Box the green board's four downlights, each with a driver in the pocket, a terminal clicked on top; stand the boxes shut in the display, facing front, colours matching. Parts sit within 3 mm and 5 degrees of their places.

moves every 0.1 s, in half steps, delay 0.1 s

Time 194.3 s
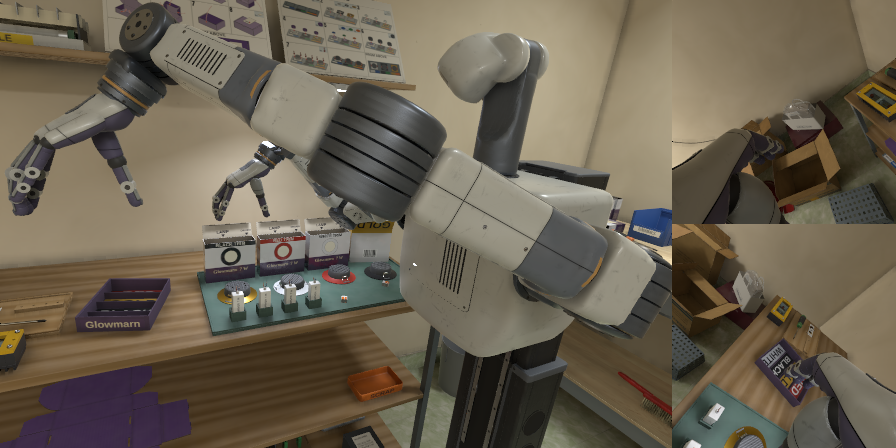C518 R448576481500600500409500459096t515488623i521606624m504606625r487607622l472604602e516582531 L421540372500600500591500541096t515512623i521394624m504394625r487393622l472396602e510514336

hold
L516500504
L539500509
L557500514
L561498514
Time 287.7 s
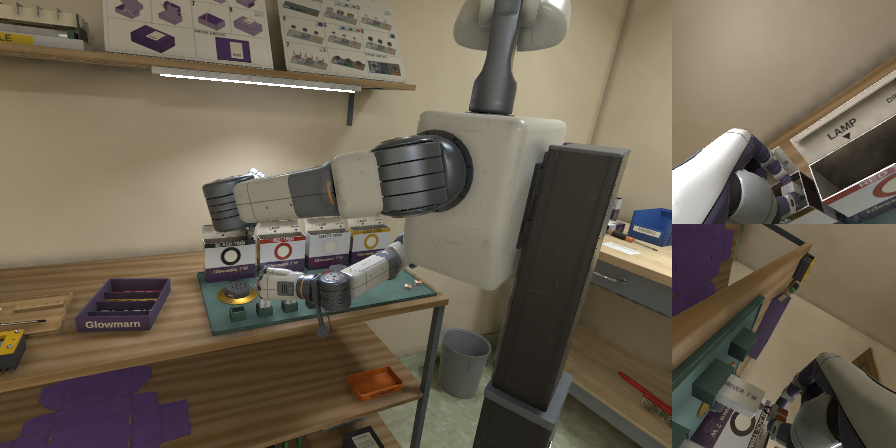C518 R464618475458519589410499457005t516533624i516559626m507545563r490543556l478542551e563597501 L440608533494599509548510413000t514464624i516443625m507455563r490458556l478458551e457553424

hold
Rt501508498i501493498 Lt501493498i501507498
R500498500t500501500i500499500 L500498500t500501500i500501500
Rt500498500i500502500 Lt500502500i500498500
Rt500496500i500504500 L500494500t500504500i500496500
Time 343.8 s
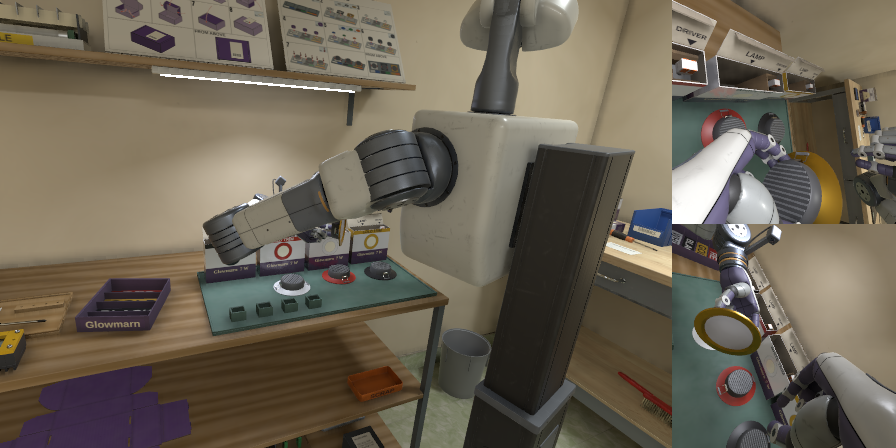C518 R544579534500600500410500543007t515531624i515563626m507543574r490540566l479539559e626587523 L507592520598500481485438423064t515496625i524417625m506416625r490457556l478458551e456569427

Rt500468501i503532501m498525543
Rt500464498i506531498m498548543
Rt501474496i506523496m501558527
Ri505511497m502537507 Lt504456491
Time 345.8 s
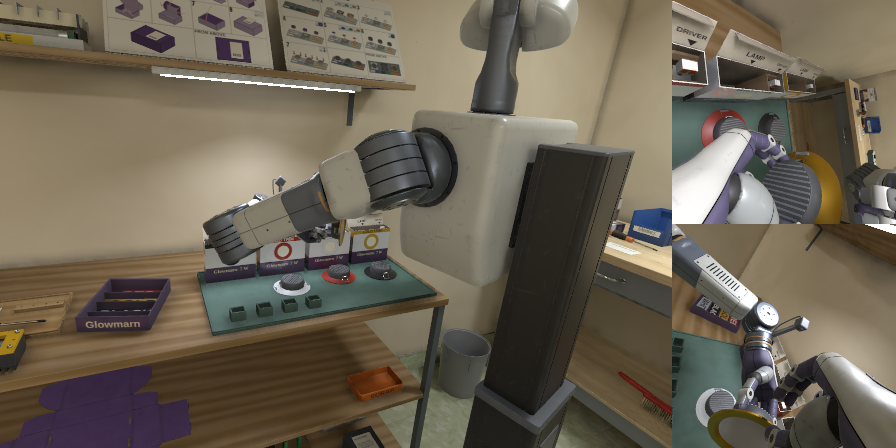C518 R512572519476597504404476517025t515527625i524567626m506568625r490540566l479539559e605588524 L507592520598500481485438423064t515496625i524417625m506416625r490457556l478458551e456569427

Rt500505499i500496499m500497499r500501500l501500500
Rt501517495i499489498m500490498r500500498l500500499
Rt499493503i501502502m500501502r500500501l500500501
R500508500t500502500i500499500m500498500r501500500l500500499
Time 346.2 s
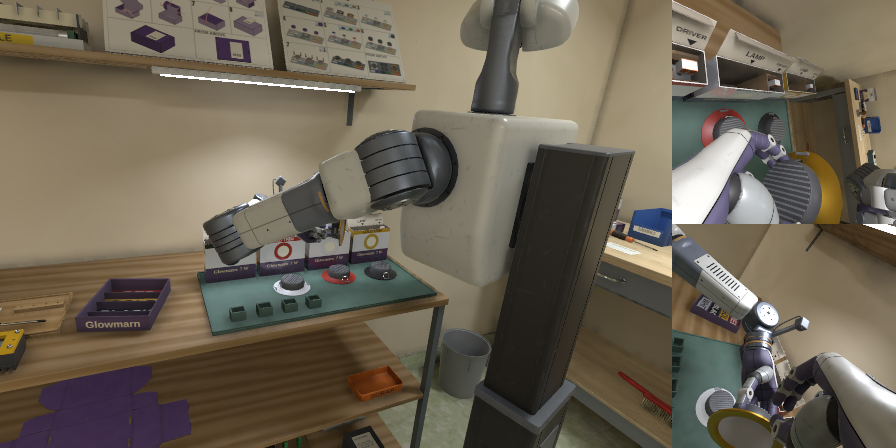C518 R512572519476597504405476517004t516540621i523559624m506560623r490540565l479539559e605588524 L507592520598500481485438423064t515496625i524417625m506416625r490457556l478458551e456569427

R502524496500502500500t499495503i501499501m500498502r500500502l500500501
R500536496t500501501m500497501r500500501
R500536496500502500500m500497501
R500524500t500503500i500496500m500495500
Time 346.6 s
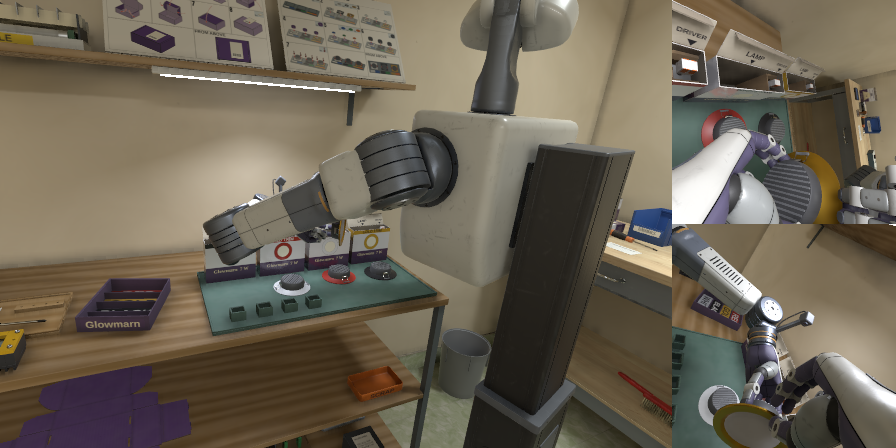C518 R512576518476597505405476518008t515536624i524558625m506559625r490540566l479539559e608589523 L507592520598500481485438423064t515496625i524417625m506416625r490457556l478458551e456569427

Rt500504500m500495500
Ri500496500m500495500
Rt500501500i500498500m500499499
Rt501516494i498493497m499492496r500500498l500500499
Rt504530485i496486494m499485492r500500497l501500497
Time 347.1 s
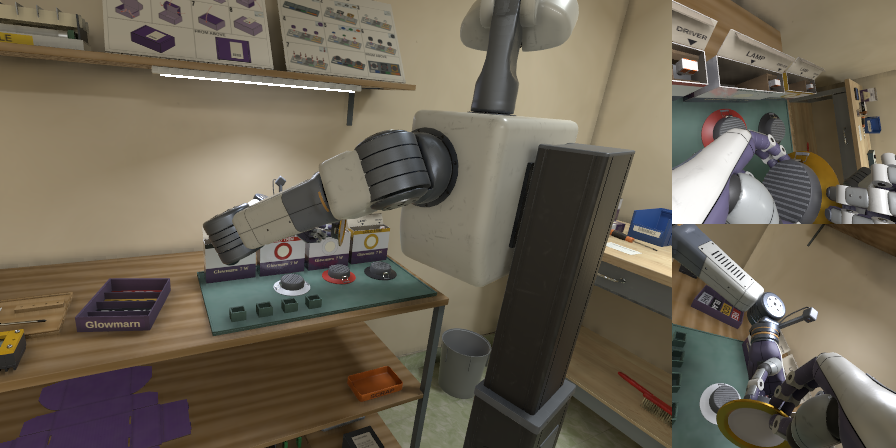C518 R512579518476597505405476518002t515538625i524555625m506555626r490540566l479539559e609591521 L507593520598500481485438423064t515496625i524417625m506416625r490457556l478458551e456569427

Rt505538478i496482491m498481489r500500497
Rt505536479r500500497l501501497
Rt505537479i498481491m495481489r500500497
Ri501480491r500500497l500500498 Lt503464495i498519497m500518496
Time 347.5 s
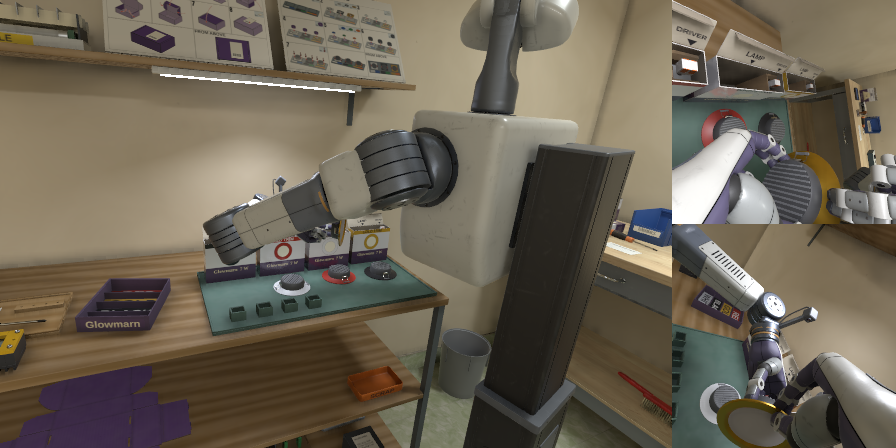C518 R513579518476597505405476518000t515541623i518554624m507554625r490540563l479539556e609591521 L507592520598500481485438423064t516496625i524417625m506416625r490457556l478458551e456569427

Ri500481491r500500497l500500498 Lt501486500i499507500m500507499
L500498500t501501500i500499500m500499500
Rt504537478i495482491m497481488r500501497l500501498 Lt501503500i500497500m500497500
L497498501t501504500i500495500m500495500
